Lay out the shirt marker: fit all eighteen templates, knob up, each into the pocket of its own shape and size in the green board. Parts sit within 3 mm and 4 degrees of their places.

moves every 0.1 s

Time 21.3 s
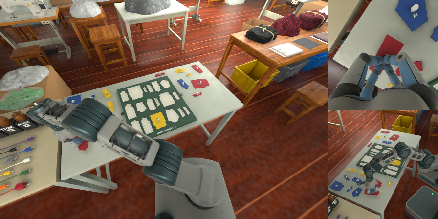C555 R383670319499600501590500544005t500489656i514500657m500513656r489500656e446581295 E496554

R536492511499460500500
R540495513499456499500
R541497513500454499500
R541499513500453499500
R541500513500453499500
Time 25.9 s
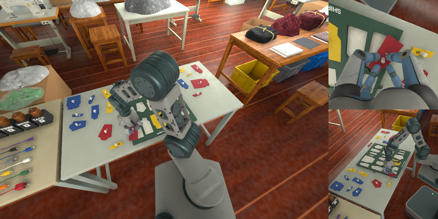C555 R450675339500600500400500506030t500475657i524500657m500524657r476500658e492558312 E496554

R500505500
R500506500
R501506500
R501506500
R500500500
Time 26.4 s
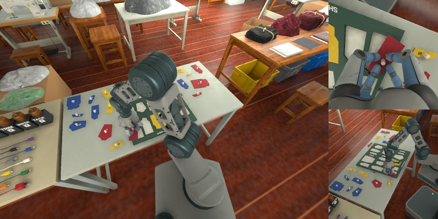C555 R450677339500600500400500506030t500476657i524500657m500524657r476500657e491558313 E496554

Rr499500500
hold
hold
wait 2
R500498500t500502500i498500500m500498500r502500500
R500497500t500504500i496500500m500496500r504500500
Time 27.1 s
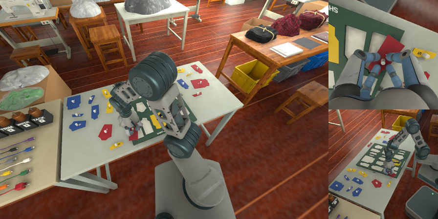C555 R450677339500600500400500506028t500477657i523500657m500523657r476500657e491558313 E496554

Rt500504500m500495500r504500500
Rt500504500i496500500m500495500r505500500
Rt500504500i496500500m500495500r505500500
Rt500504500i496500500m500495500r505500500
Rt500504500i496500500m500495500r505500500
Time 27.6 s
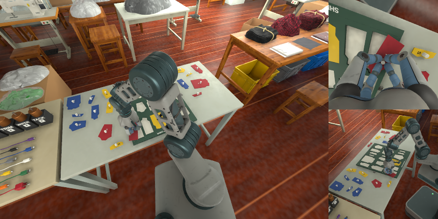C555 R450676339500600500400500506014t500483657i517500657m500516657r483500657e491558313 E496554

Rt500505500i496500500m500495500r505500500
Rt500505500i496500500m500495500r505500500
Rt500499500i496500500m500499500r505500500
Rt500501499i499500500m500498499r502500499
Rt500509495i488500493m500486492r513500492
Rt500518490i477500485m500475484r524500484
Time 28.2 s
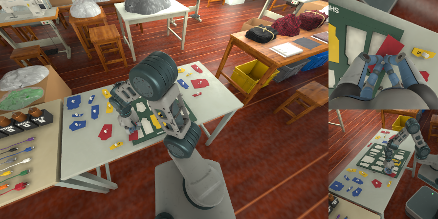C555 R450676339500600500400500506008t500486657i514500657m500513658r487500658e491558312 E496554

R500497500t500522487i470500479m500468478r531500478
R500491500m500469478
R502488501500498500500t500515492i478500486m500476485r523500485
R504490502500495500500t500514492i480500487m500478486r521500486
R507493504500490500500
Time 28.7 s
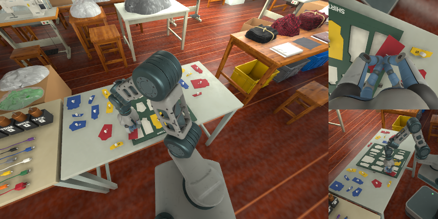C555 R451673339500600500400500503006t500487657i513500657m500512657r488500657e494557311 E496554

R509495505500485500500
R509496505500485500500t500515492i478500486m500476485r523500486
R507497504500489500500t500517490i475500484m500473482r526500483
R504498502500494500500t500519488i472500481m500470479r529500480
Rt500518490i474500483m500472481r527500482
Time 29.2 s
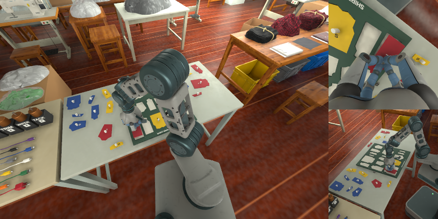C555 R454671341500600500402500482006t500487656i513500656m500512657r488500657e498556312 E496554

R501500500t500514492i479500487m500478486r521500486
Rt500514493r521500487
hold
R500501500
R500505500500498500500
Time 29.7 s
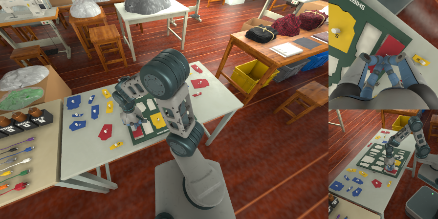C555 R454671341500600500402500482006t500487657i513500656m500512657r488500657e498556312 E496554

R500510500500497500500
R500512500
R500511500500499500500
R500508500
R500506500
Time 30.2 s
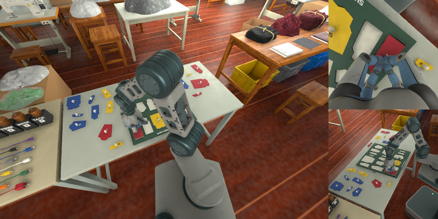C555 R454676341500600500402500479006t500487657i513500656m500512657r488500657e495558314 E496554

R500505500
R500505500
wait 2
Rt500512494i483500490m500482489r518500490
R500500500t500504498i494500497m500494497r506500497
R500499500t500499500i501500500m500501500r499500500
R500498500t500497500i503500500m500503500r497500500
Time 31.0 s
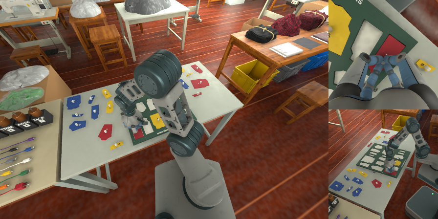C555 R454678341500600500402500479008t500486657i514500657m500513657r487500657e494558315 E496554

R500493500t500495500i505500500m500505500r495500500
R499487500t500489500i511500500m500512500r489500500
R495484499500503500500t500491500i508500500m500510500r491500500
R488485499500507500500t500495500m500506500
R477487498500512500500
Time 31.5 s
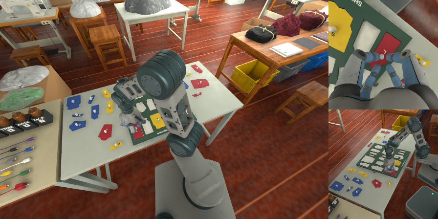C555 R452672341500600500401500484030t500475657i524500657m500524657r476500657e496557312 E496554

R468490497500517500500
R457493495500523500500
R449496495500527500500
R445498495500529500500
R446500495500529500500
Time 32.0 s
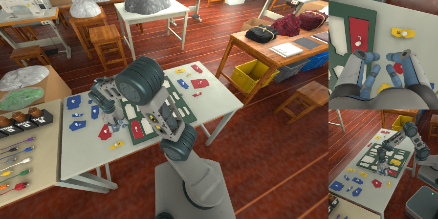C555 R429668339500600500403500525030t500475657i524500657m500524657r476500657e481561311 E496554

R452502495500526501500
R459503496500522501500
R469503497501516501500
R478504498501512501500
R486504498500508501500
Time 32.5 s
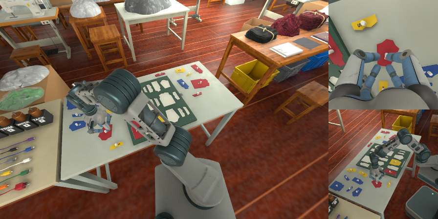C555 R410670337501600500419500558030t500475657i524500657m500524657r476500657e466569309 E496554

R493504499500504501500
R497502500
R499500500500500500500
hold
hold
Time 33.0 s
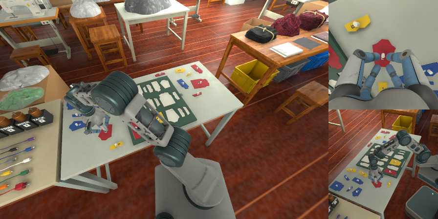C555 R408671337500600500421500561030t500475657i524500657m500524657r476500657e464570310 E496554

R501508500
R501515500t500504500i496500500m500495500r505500500
R500518500
R500516500t500504500m500495500
R500512500t500504500i496500500m500495500r505500500
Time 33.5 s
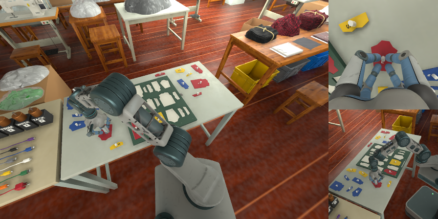C555 R408677337500600500421500561022t500479657i521500657m500520658r480500657e462573311 E496554

R501508500t500504500m500495500r505500500
R500504500t500504500i496500500m500495500r505500500
Rt500504500i496500500m500495500r505500500
Rt500504500i496500500m500495500r505500500
Rt500505500i496500501m500495500r505500500
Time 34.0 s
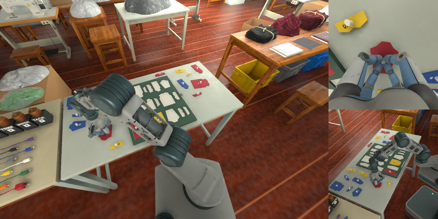C555 R408680337500600500421500561010t500485658i516500657m500514658r487500658e461574311 E496554

Rt500501500i499500500m500498499r501500499
Rt500508495i488500493m500486492r513500492
Rt500516490i477500485m500475483r524500484
Rt500521487i470500479m500468477r531500478
hold
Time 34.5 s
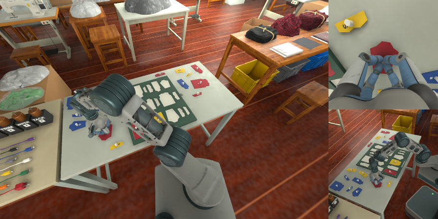C555 R408680337500600500421500561005t500487657i514500656m500511657r489500656e461574311 E496554

R500497500t500519488m500470479r529500480
R500491500
R504484501
R510480502500499500500
R520481505500498500500
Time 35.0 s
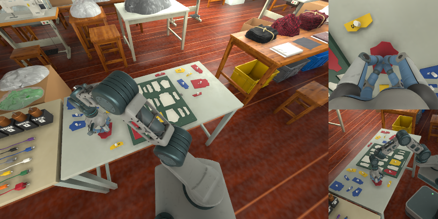C555 R410673337500600500420500560005t500487656i514500656m500511657r489500656e465571310 E496554

R531484509500497500500
R543488513500495500500
R553491516500494500500
R559495517500493500500
R562498517500493499500
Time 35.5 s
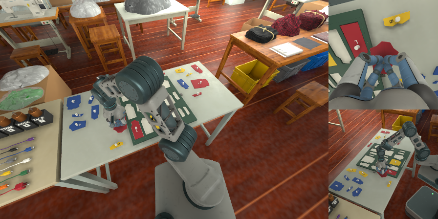C555 R436668345499600501415499552005t500487656i514500656m500511657r489500656e482561312 E496554

R562500517500493499500
R562500518499493499500
R562500518499493499500
R562500518500493499500
R561499517500493499500
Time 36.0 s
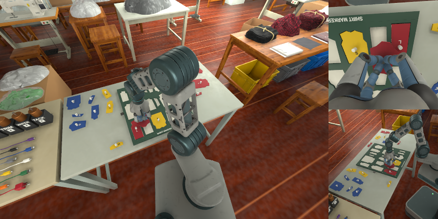C555 R468669354499600500409499541005t500487656i514500656m500511657r489500656e504555315 E496554

R561499517500494499500
R561500518500494499500
R561500518500493500500
R557500516500493500500
R551502514500495499500
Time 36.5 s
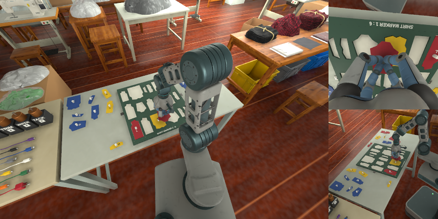C555 R499669362499600500404499529005t500487656i514500656m500511657r489500656e523554316 E496554

R540503511500496499500
R529504508500497499500
R520504506500498500500
R512504504
R506503502500499499500
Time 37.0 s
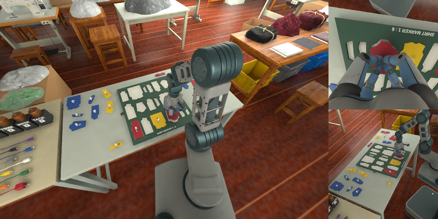C555 R511671366499600500403499525005t500487656i514500656m500511657r489500656e530554318 E496554

hold
hold
hold
hold
R500505500
R500511500
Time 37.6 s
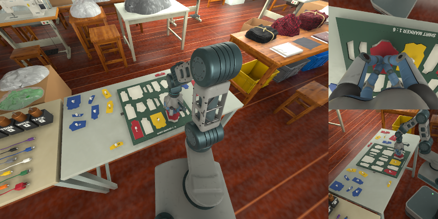C555 R511672366500600500403500525005t500487656i514500656m500511657r489500656e529554319 E496554

R500512501i470500479r528500481
R500510500
R500508500
R500507500
R500506500
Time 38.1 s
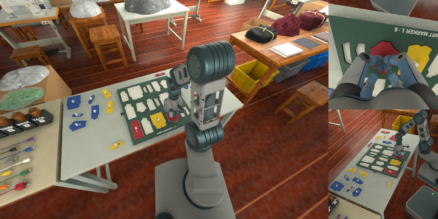C555 R511677366500600500403500525005t500487656i513500656m500511657r489500656e528556323 E496554

R500505500
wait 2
R500500500t500514492i477500485m501477485r522500487
Rt500505498i492500496m500492496r508500496
R500499500t500499500i501500500m500501500r499500500
R500498500t500497500i503500500m500503500r497500500
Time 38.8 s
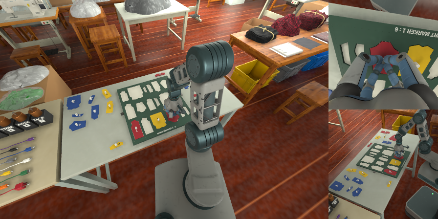C555 R511678366500600500403500525008t500486657i515500657m500512657r488500657e527556324 E496554

R500493500t500495500i505500500m500505500r495500500
R499487499t500490500i510500500m500512500r488500500
R495484496500497500500t500492500i508500500
R488485492500494500500m500507500r493500500
R477488486500489500500
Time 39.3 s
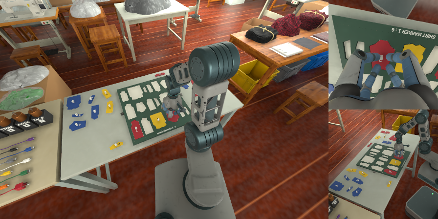C555 R509672364500600500402500521030t500475657i524500657m500524658r476500657e528554319 E496554

R467490480500484500500
R456493473500479500500
R448495468499475500500
R444498466499473500500
R443500466500473500500
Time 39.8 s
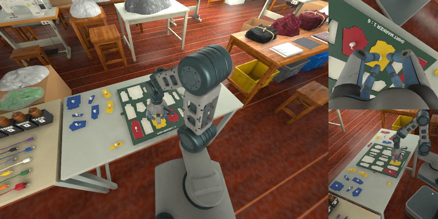C555 R486668350500600500402500482030t500475657i525500657m500524657r476500657e520553311 E496554

R444500466500473501500
R444500466500473501500
R444500466499473500500
R444500465499473500500
R444500465500473501500
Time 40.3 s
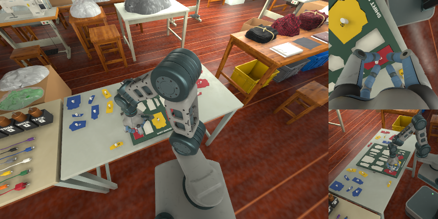C555 R456668333501600500422500438030t500475657i525500657m500524657r476500657e503554308 E496554

R446500466500474501500
R451501470500477500500
R458502475500480500500
R469503481500485501500
R478504486500489501500
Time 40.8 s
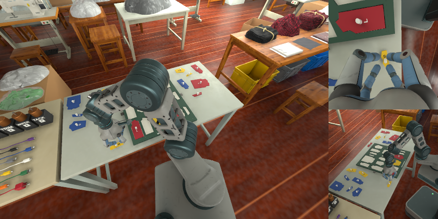C555 R433669318501600500452500412030t500475657i525500657m500524657r476500657e486558304 E496554

R486505491500493501500
R492504495500496501500
R497502498
hold
hold
hold
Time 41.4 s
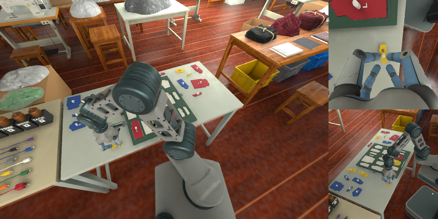C555 R428671315500600500458500409030t500475657i525500657m500524657r476500657e483560303 E496554

R501508501
R501515501t500504500i496500500m500495500r504500500
R501518501
R501515500m500495500r504500500
R501512500t500504500i496500500m500495500r504500500
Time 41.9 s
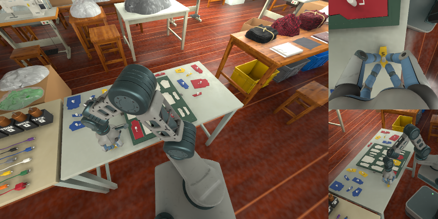C555 R429677316500600500458500409022t500479657i521500657m500520658r479500657e479562304 E496554

R500508500m500495500r504500501
R500504500t500504501i496500501m500495500r504500501
R500501500t500504501i496500501m500495500r505500500
Rt500504500i496500500m500495500r506500499
Rt500506500i495500500m500495500r506500500
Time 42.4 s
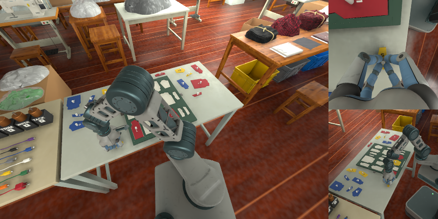C555 R429680316500600500458500409010t500484658i516500658m500513658r486500658e478563304 E496554

Rt500501500i494500500m500499500r505500500
Rt500502499i498500499m500497498r502500499
R500501500t500510494i487500492m500485491r514500491
Rt500518489i476500484m500473483r525500483
Rt500522486i469500478m500467477r531500477
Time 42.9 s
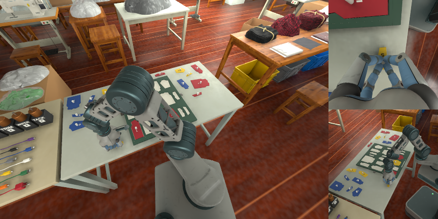C555 R429680316500600500458500409006t500486657i513500657m500512657r488500657e478563304 E496554

R500496500
R500490500m500469478r530500479
R503484502500501500500
R508481505500503500500
R517481510500508500500
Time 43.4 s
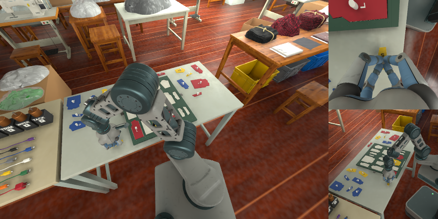C555 R430674317500600500456500410005t500487657i513500657m500511657r489500657e482560304 E496554

R526484515500512500500
R536488521500517499500
R545492526499521499500
R551496529499524500500
R553498530500524500500
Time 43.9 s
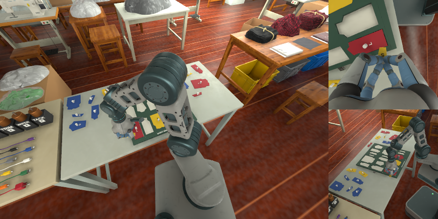C555 R450668328499600500430499429005t500487657i513500657m500511657r489500657e500555307 E496554

R553500531500524499500
R552500530500525499500
R552500530500525500500
R552500530500524500500e526497502
R552500531500524499500e523498503
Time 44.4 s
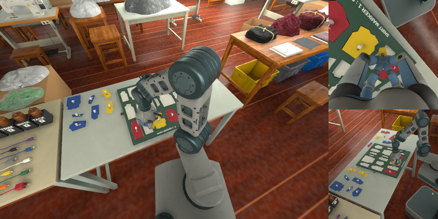C555 R477668344499600500406499466005t500487657i513500657m500511657r489500657e516553309 E496554

R551500530500524499500
R552500530500525499500
R553500530500525500500
R552500530500524500500
R552500531500524499500
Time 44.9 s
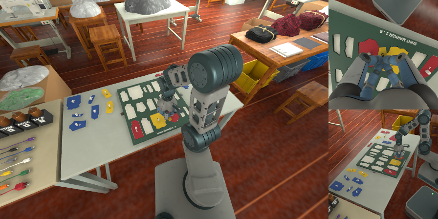C555 R504668359499600500401499510005t500487657i513500657m500511657r489500657e529553313 E496554

R548500528500523499500
R542502524501520500500
R534503519501516500500
R526504515500512499500
R517504510500508499500
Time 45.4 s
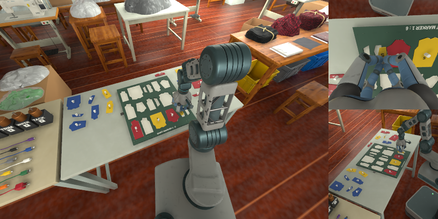C555 R525670371500600500409500542005t500487657i513500657m500511657r489500657e535554320 E496554

R510504506501505500500
R505503503
R502501501500501500500
R500500500
hold
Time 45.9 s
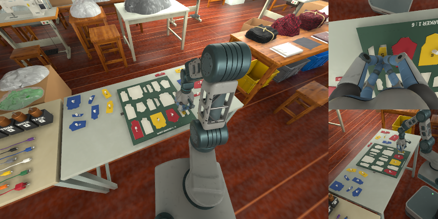C555 R528671372500600500412500547005t500487657i513500657m500511657r489500657e537555322 E496554

hold
R499505501500501500500
R499510501500502500500
R499512500
R499511500
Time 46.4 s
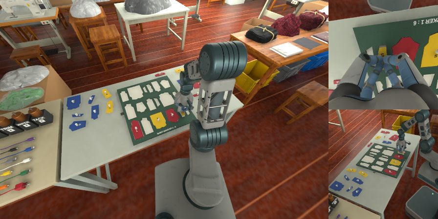C555 R527675373500600500412500548005t500487657i513500657m500511657r489500657e536556325 E496554

R500509500
R500507500t500520488i469500478
R500505500
R500504500
R500503500
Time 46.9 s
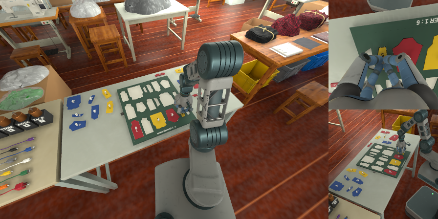C555 R527678373500600500412500548005t500487657i513500657m500511657r489500657e535557328 E496554

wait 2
R500500500t500510495i483500491m500484491r516500491
R500499500t500499500i501500500m500499500r501500500
Rt500498500i502500500m500502500r498500500
R500498500t500496500i504500500m500504500r496500500
R500496500t500490499i510500499m500512499r489500499
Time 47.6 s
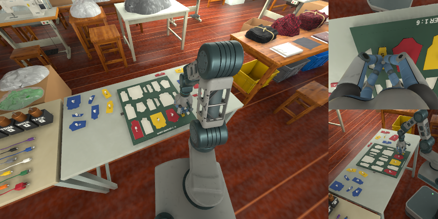C555 R527678373500600500412500548011t500484657i516500657m500514658r486500657e535557327 E496554

R500494499t500490500i510500500m500513500r488500500
R500492497t500494500i506500500m500509500r492500500
R501489493m500503500
R501485485t500501500
R502481477
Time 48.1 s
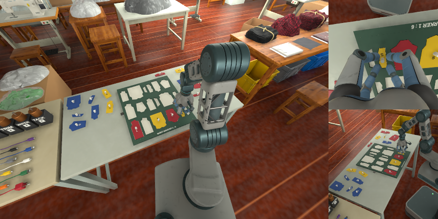C555 R527672369500600500412500548031t500475657i524500657m500525657r476500657e536554321 E496554

R503480467
R504481462
R503486467e523498462
R502490476e532500477
R503495484e527500489
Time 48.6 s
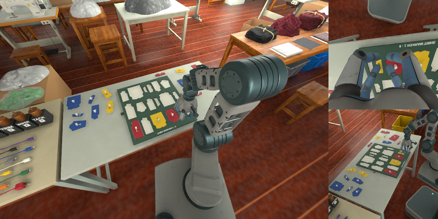C555 R529664354500600501412500548030t500476657i524500657m500525657r476500657e546552301 E496554

hold
hold
hold
hold
hold
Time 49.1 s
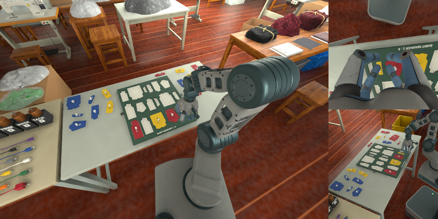C555 R529664352500600500412500548030t500476657i524500657m500525657r476500657e549552300 E496554

B500500503
B500500509
B500500517
B500500523
R499499500 B500500529
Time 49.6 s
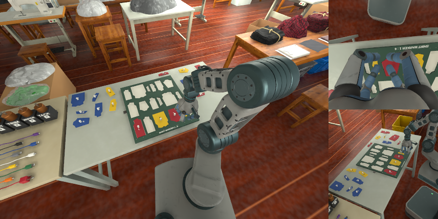C555 R529664352500600500412500548030t500476657i524500657m500525657r476500657e549552300 E496554

B500500535
B500500541
B500500546
B500500552
B500500557
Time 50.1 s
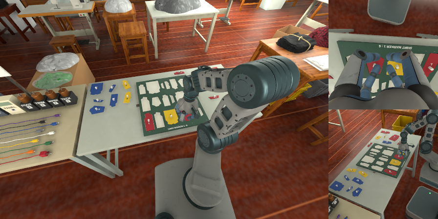C555 R529663352500600500412500548030t500476657i524500657m500525657r476500657e549552300 E496554

B500500561
B500500565
R499500499 B500500569
B500500573
B500500576
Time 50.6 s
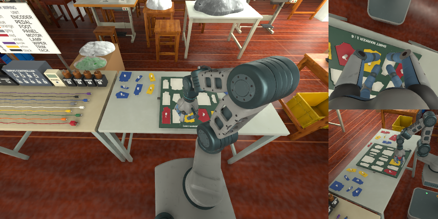C555 R528663351500600500412500548030t500476657i524500657m500525657r476500657e549552300 E496554

B500500579
B500500581
B500500583
B500500584
B500500585
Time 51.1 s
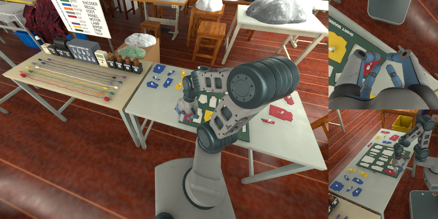C555 R528663351500600500412500548030t500476657i524500657m500525657r476500657e549552300 E496554

B500500585
B500500585
B500500584
B500500582
B500500580
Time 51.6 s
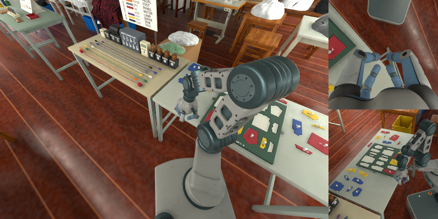C555 R528663351500600500412500548030t500476657i524500657m500525657r476500657e549552300 E496554

B500500578
B500500575
B500500571
B500500567
B500500563
